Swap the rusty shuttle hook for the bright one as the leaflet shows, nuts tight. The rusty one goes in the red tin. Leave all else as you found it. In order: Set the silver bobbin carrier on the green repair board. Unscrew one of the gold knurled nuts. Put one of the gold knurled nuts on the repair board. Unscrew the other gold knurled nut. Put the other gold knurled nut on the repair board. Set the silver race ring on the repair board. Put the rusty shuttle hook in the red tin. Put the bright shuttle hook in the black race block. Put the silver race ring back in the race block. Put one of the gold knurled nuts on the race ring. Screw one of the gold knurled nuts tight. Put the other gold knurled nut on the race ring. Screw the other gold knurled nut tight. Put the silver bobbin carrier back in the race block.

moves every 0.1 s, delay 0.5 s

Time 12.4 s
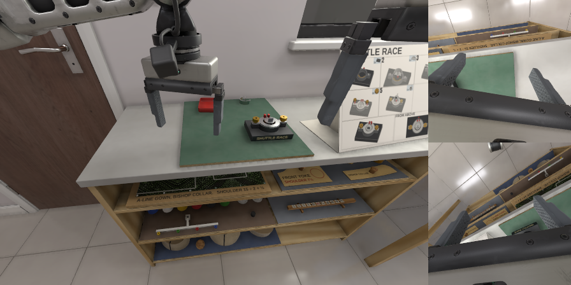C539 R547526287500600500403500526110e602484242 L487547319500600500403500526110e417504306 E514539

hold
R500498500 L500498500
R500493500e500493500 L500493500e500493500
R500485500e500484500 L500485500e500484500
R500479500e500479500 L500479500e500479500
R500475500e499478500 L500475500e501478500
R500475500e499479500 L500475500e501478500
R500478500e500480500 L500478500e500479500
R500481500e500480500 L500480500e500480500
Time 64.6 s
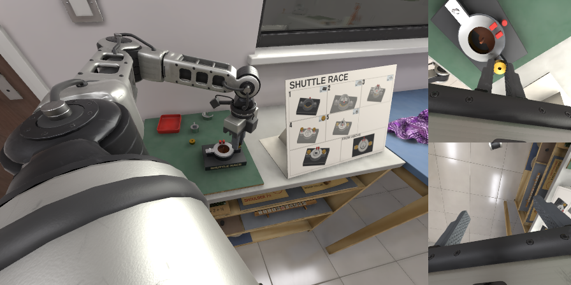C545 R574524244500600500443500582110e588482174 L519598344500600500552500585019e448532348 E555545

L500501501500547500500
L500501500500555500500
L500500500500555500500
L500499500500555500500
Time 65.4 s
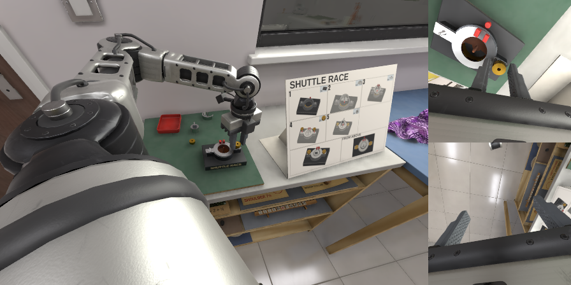C545 R574523244500600500442500582110e588482174 L519598344500600500595500531030e448532347 E555545

L500500500500555500500
L500500500500555500500
Re500501500 L500500500500555500500e499497500
L500500500500555500500
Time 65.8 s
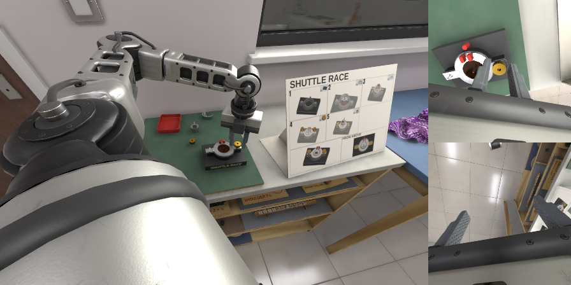C545 R574523244500600500442500582110e588482174 L519598345500600500592500460030e448531348 E555545

L500500500500555500500
L499500500499555500500
L500500500499555500500
L500500500500555500500
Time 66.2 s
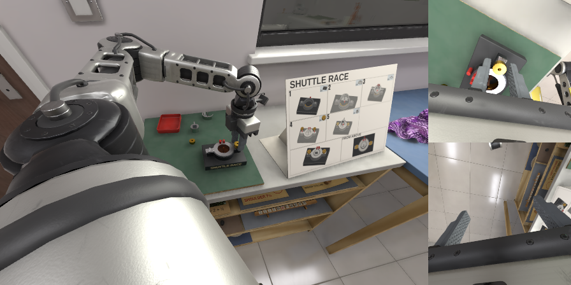C545 R574523244500600500442500582110e588482174 L519598344500600500532500405030e448532348 E555545

L500500500500555500500e500498500
L500500500500555500500
L500500500500555500500
L500500500500555500500
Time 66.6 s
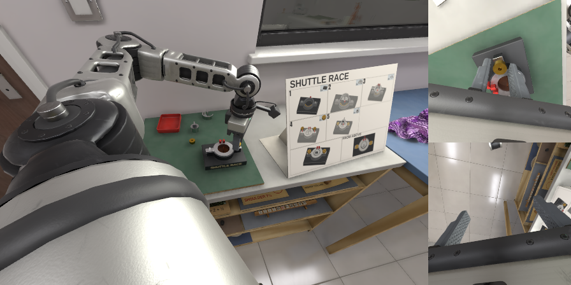C545 R574523244500600500442500582110e588482174 L519598344500600500442500418030e448531347 E555545

L500500500500555500500
Re499500500 L500500500500555500500e501497500
L500500500500555500500
L500500500500555500500
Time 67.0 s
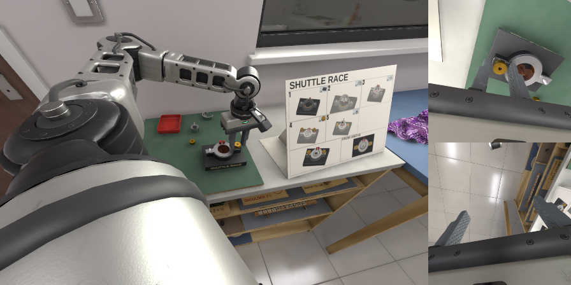C545 R574524244500600500442500582110e588482174 L519599344500600500403500477030e448532348 E555545

L500501500500552501496
L500500500500533500500
L500499500500508500474
L500500500500479500500
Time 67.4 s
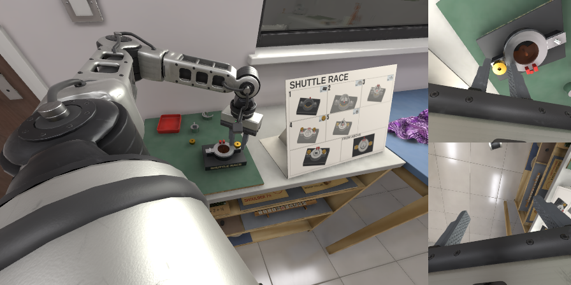C545 R574524244500600500442500582110e588482174 L519598344500600500418500557030e448531347 E555545

L500500500500456500500
L500500500500446500500
Re499500500 L500500500500445500500e501497500
L500500500500445500500
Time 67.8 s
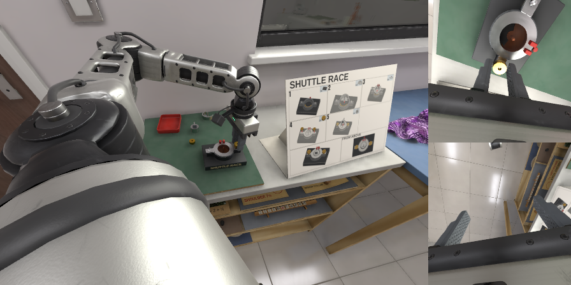C545 R574523244500600500442500582110e588482174 L519598344500600500464500593020e448531347 E555545

L500500500500445500500
L500500500500445500500
L500500500500445500500
L500500500500445500500
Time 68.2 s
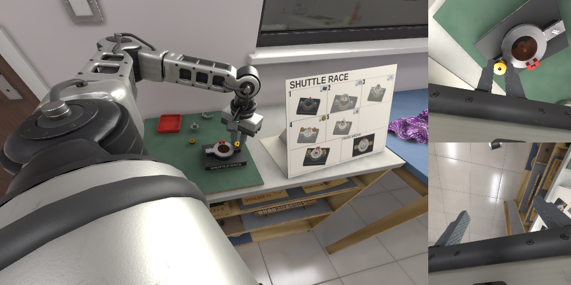C545 R574523244500600500442500582110e588482174 L519598344500600500410500544019e448531347 E555545

L500500500500445500500
Re500501500 L500500500500445500500e501497500
L501500500500444500500
L501500500500444500500
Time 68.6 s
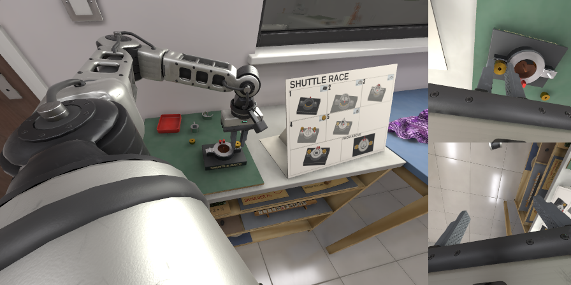C545 R574523244500600500442500582110e587482174 L519598344500600500407500463019e448531347 E555545

L501500500500445500500
L501500500500445500500
L501500500500445500500
L501500501500445500500
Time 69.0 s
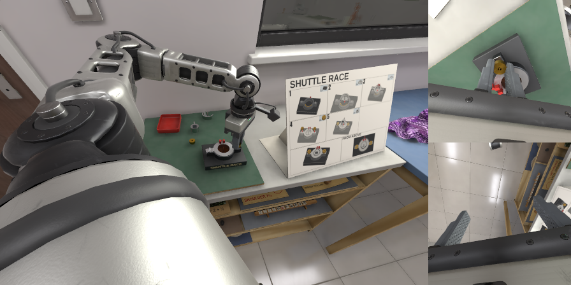C545 R574523244500600500442500582110e587482174 L519598344500600500455500411019e448531347 E555545

L501500501500445500500e501498501
Re502502501 L501500501500445500500
L501500501500445500500
L500500501500444500500e501500501
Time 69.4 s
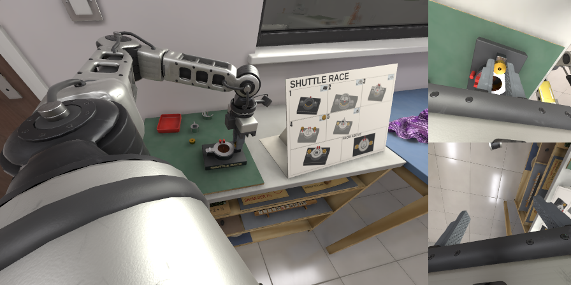C545 R574523244500600500442500582110e587482174 L519598344500600500546500411019e448532347 E555545

L500500501501444500500
L500500501501445500500
L500500501500445500500
L500500501500445500500
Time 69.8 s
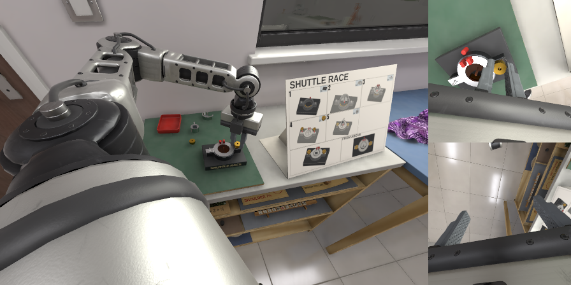C545 R574524244500600500442500582110e588483174 L519598344500600500596500474019e447532347 E555545

Re499500500 L500501501500449500500e501497500
L500501501500468500500
L500501501500488500500
hold
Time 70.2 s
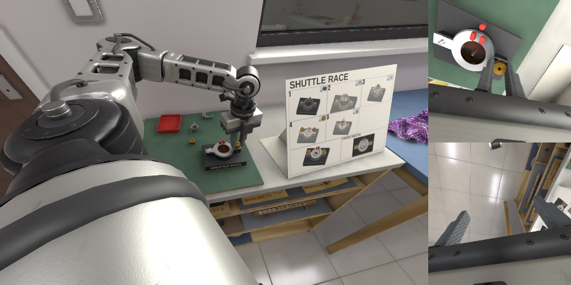C545 R574524244500600500442500582110e588482174 L519598344500600500589500545019e447532347 E555545

hold
L500501501500524500511
L500501501500547500500
L500500500500555500500
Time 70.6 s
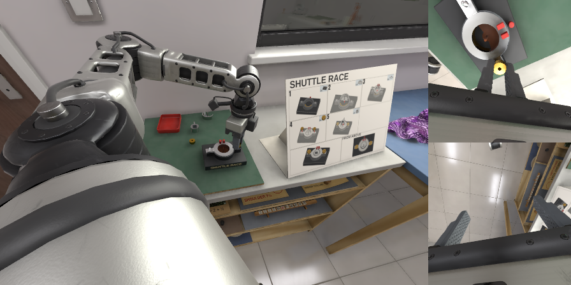C545 R574523244500600500443500582110e588482174 L519598344500600500549500587019e448531348 E555545

L500499499500555500500
L500500499500555500500
L500501500500555500500
Re500500501 L500500500500555500500e501497500
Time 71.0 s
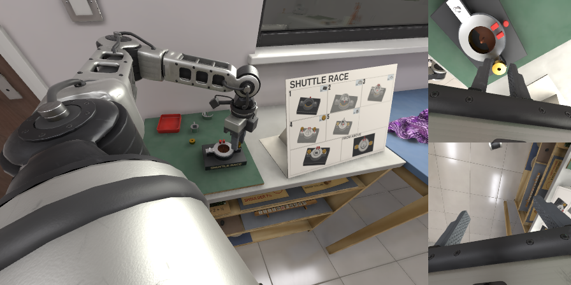C545 R574523244500600500442500582110e588482174 L519598345500600500575500566030e448532348 E555545

L500500500500555500500
L500500500500555500500
L500500500500555500500
L500500500500555500500
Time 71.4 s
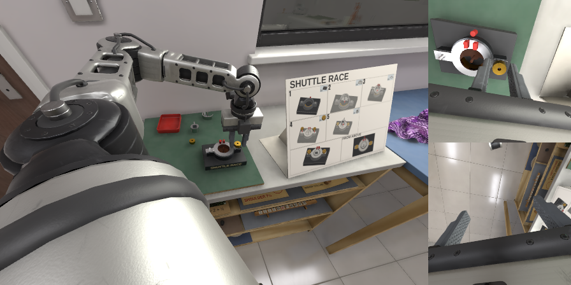C545 R574523244500600500442500582110e588482174 L519598344500600500600500500030e447532347 E555545

L500500500500555500500
Re500500501 L500500500500555500500e500497500
L500500500500555500500
L500499500500555500500
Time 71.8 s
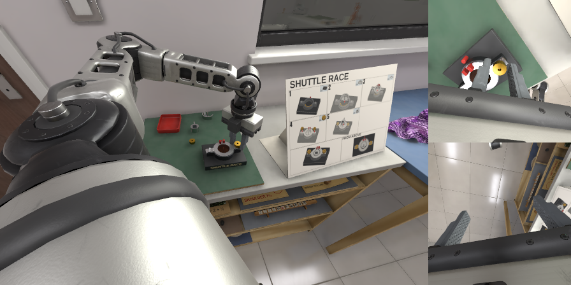C545 R574523244500600500442500582110e588482174 L519598344500600500559500419030e448532348 E555545

L500500500500555500500
L500500500500555500500
L500500500500555500500
Re500500501 L500500500500555500500e500497500
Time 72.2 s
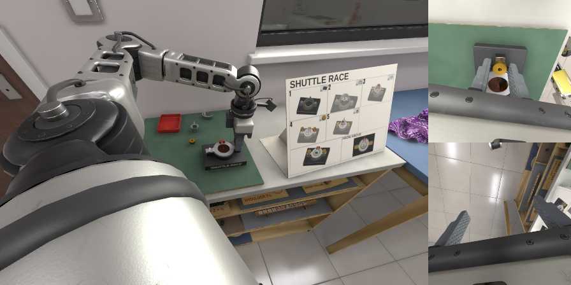C545 R574523244500600500442500582110e588482174 L519598344500600500491500400030e448531348 E555545

L500500500500555500500
L500500500500555500500
L499500500500555501500
L500500500500555501500
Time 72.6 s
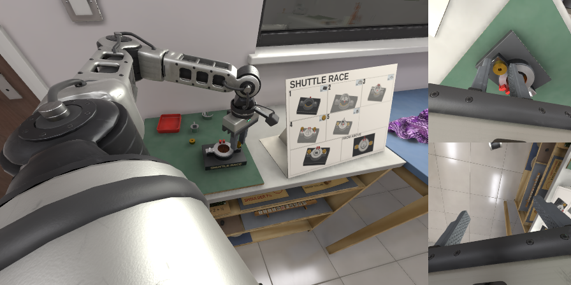C545 R574523244500600500442500582110e588482174 L519598344500600500420500440030e448532348 E555545

L501500500500555500500
L500500500500555500500
Re500500501 L499500500500551500496e500497500
L500500500500532500500
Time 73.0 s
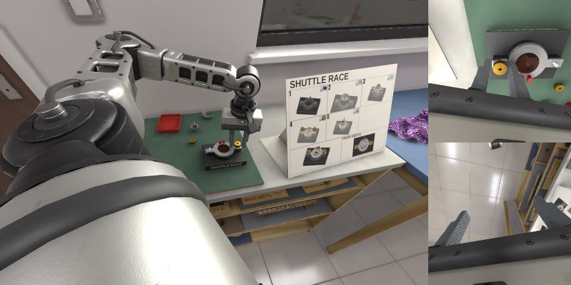C545 R574523244500600500442500582110e588482174 L519598344500600500402500519030e447531347 E555545

L501500500500509500474
L500500500500480500500
L500500500500456500500
L500500500500446500500
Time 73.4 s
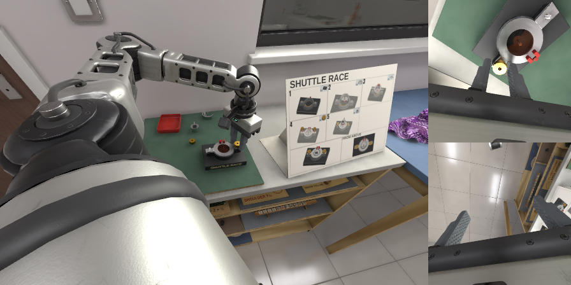C545 R574523244500600500442500582110e588482174 L519598344500600500447500585029e447532347 E555545

L500500500500445500500
L500500500500445500500
L500500500500445500500e501498500
L500501500500444500500
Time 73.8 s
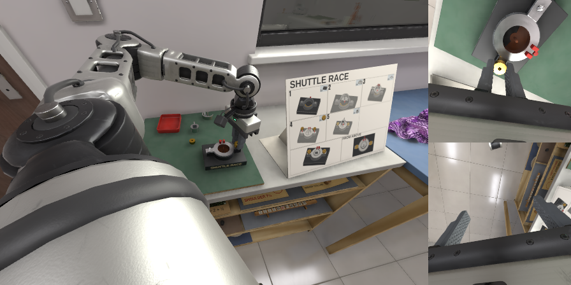C545 R574523244500600500442500582110e588482174 L519598344500600500444500583019e448531347 E555545

L500501500500444500500
L500501500500445500500
L500501500500445500500
L501501500500445500500
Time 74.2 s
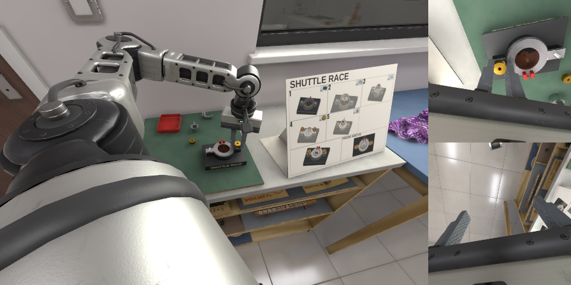C545 R574523244500600500442500582110e588482174 L519598344500600500401500515019e448532347 E555545

Re499500500 L501501500500445500500e500497500
L501501500500445499500
L501501500500445500500
L501501500500445500500
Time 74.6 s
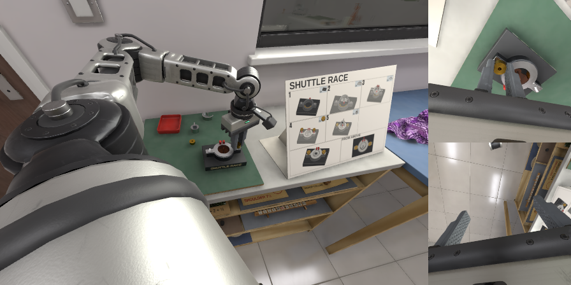C545 R574524244500600500442500582110e588482174 L519599344500600500423500436019e448532348 E555545

L501501500501444500500
L501501501501444500500
L501501501500445500500
Re499500500 L501501501500445500500e500497500
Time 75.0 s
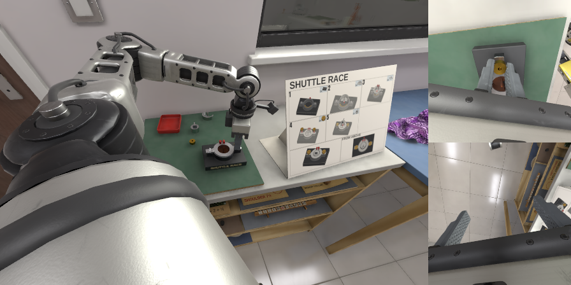C545 R574524244500600500442500582110e588482174 L519598344500600500505500400019e448532348 E555545

L501501501501445500500
L501501501501445500500
L500501501501445500500
L500501501500445500500
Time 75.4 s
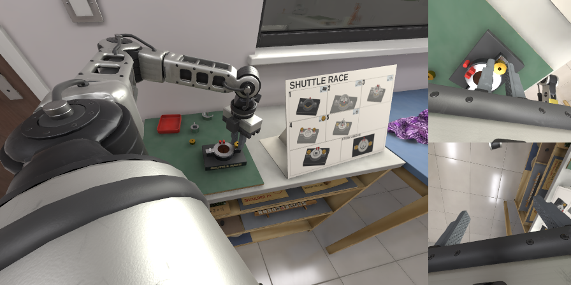C545 R574524244500600500442500582110e588482174 L519598344500600500571500430019e448532348 E555545

L500501501500444500500
L500501501500444500500
Re499500500 L500501501500449500500e501497500
L500501501500468500500
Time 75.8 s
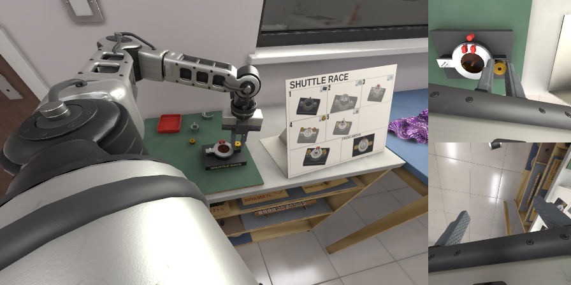C545 R574523244500600500442500582110e588482174 L519598344500600500600500505019e448532348 E555545

L500501501500488500500
hold
hold
L500501501500524500511
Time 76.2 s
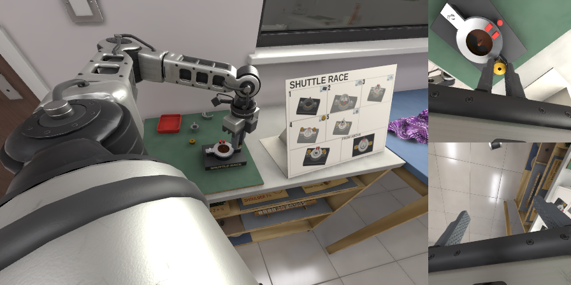C545 R574523244500600500442500582110e588482174 L519598344500600500564500577019e448533348 E555545

L500501501500547500500
L500501500500555500500
L500500500500555500500
L500500500500555500500
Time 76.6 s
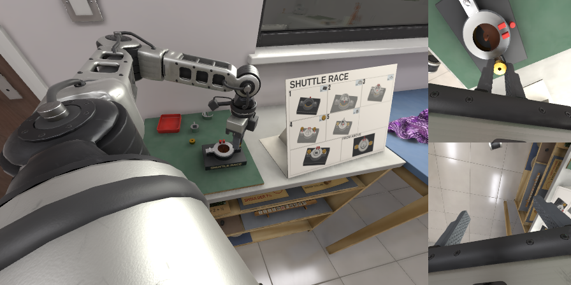C545 R574523244500600500442500582110e588482174 L519598344500600500548500588019e448531348 E555545

L500500500500555500500
Re500501500 L500500500500555500500e500497500
L500500500500555500500
L500499500500555499500
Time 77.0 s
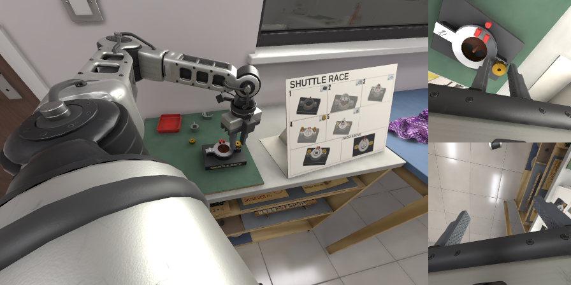C545 R574523244500600500442500582110e587482174 L519598344500600500595500531030e448532347 E555545

L500500500500555500500
L500500500500555500500
L500500500500555500500
L500500500500555500500e500498501
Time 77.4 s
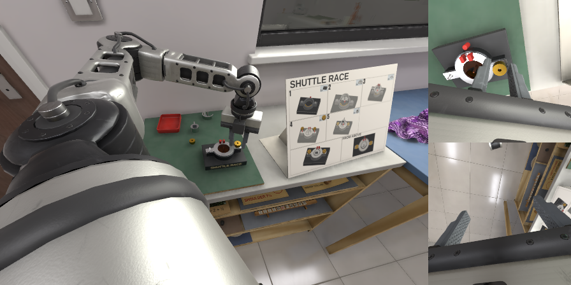C545 R574523244500600500442500582110e587482174 L519598344500600500587500450030e448531348 E555545

Re502502501 L500500500500555500500
L500500500500555500500
L500501500500555500500e500498500
L500500500500555500500
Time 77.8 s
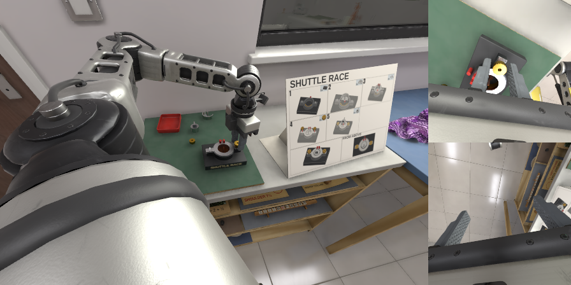C545 R574523244500600500442500582110e587482174 L519598344500600500532500405030e448532348 E555545

L500500500500555500500
L500500500500555500500
L500500500500555500500
L500500500500555501500
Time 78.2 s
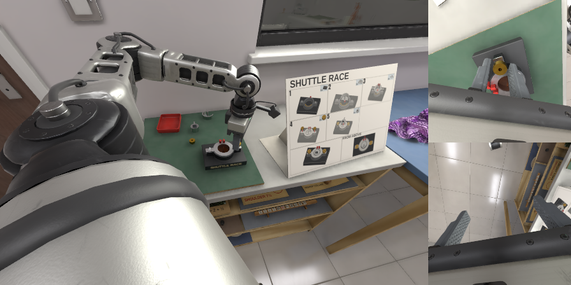C545 R574523244500600500442500582110e588482174 L519598344500600500451500413030e448532347 E555545

L500500500500555501500
Re499500500 L500500500500555500500e500497500
L500500500500555500500
L500500500500555500500
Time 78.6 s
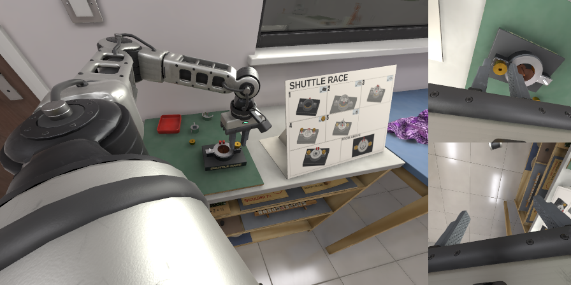C545 R574524244500600500442500582110e588482174 L519599344500600500403501477030e447532347 E555545

L500500500500551500496
L500500500500533500500
L500500500500509500474
L500500500500479500500
